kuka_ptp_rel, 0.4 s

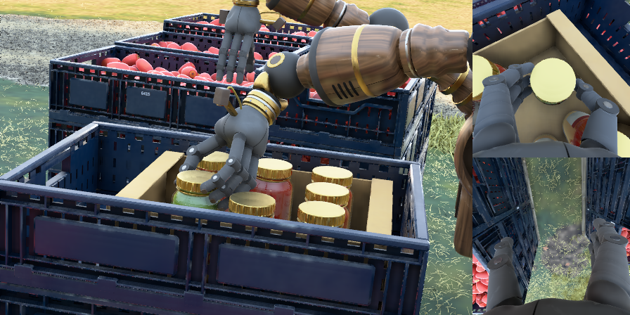R joints 114 -20 3 9 -115 -68, 667 0 1022, 0 0 -100, 0 100 0, 126, tips 0 -75 145, 23 74 147, 0 74 147, -23 74 147. L joints -6 129 110 -103 69 2, 530 596 942, 35 63 -70, 86 -50 -2, 65, tips 0 45 145, 23 -35 147, 0 -38 147, -23 -40 147. Torso joints 461. Camera 146 1690 1324, 28 -92 -28, -95 -31 8

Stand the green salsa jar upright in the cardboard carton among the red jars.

R: PTP_REL {A1 0.48, A2 0.00, A3 -0.85, A4 0.15, A5 0.38, A6 -0.11}
L: PTP_REL {A1 0.11, A2 -0.18, A3 0.05, A4 -0.11, A5 0.19, A6 -0.04}
L: GRIP(84.4)
L: SET_thumb({thumb_x 0.0, thumb_y 3.2, thumb_z 0.0})
L: SET_index({index_x 0.0, index_y -8.9, index_z 0.0})
L: SET_middle({middle_x 0.0, middle_y -7.0, middle_z -1.1})
L: SET_ring({ring_x 0.0, ring_y -5.4, ring_z 0.0})
